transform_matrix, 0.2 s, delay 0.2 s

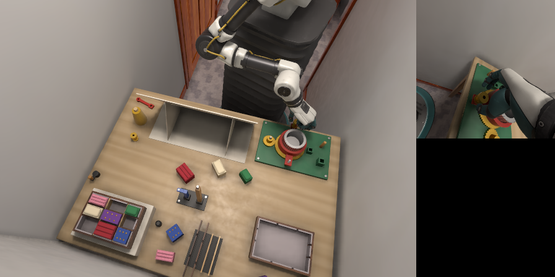R 246 -262 85, 0 0 -100, 99 10 0, 44, tips 15 17 124, 24 76 126, 7 77 125, -10 40 66, -22 40 59. Base. Camera 229 -874 953, -25 36 -90, 83 56 -1
matrix: -0.103 0.995 -0.004 0.246 0.995 0.103 -0.001 -0.262 0.000 -0.004 -1.000 0.085; gripper: 0.044; thumb: 0.015 0.017 0.124; index: 0.024 0.076 0.126; middle: 0.007 0.077 0.125; ring: -0.010 0.040 0.066; little: -0.022 0.040 0.059
base: 0.000 0.000 0.000

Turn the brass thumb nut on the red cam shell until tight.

matrix: -0.102 0.995 0.001 0.271 0.995 0.102 0.003 -0.249 0.003 0.002 -1.000 0.086; gripper: 0.039; thumb: 0.015 0.019 0.124; middle: 0.007 0.078 0.126; ring: -0.010 0.041 0.067; little: -0.021 0.039 0.059
